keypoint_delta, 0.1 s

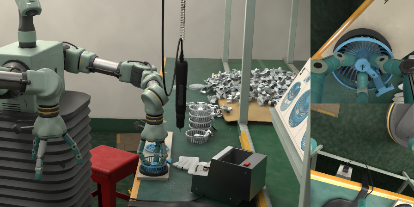R -295 614 1378, 0 100 0, 23 0 97, 142, tips 0 -82 147, 71 41 147, -71 41 147. L 3 742 1685, 0 100 0, 28 0 96, 27, tips 0 22 145, 18 -10 145, -18 -10 145. Base. Camera 786, 0 30 95, 100 -1 0

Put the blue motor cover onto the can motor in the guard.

R500500500 L498453500521500534496501467t500517501i517490501m483490501 B500500500
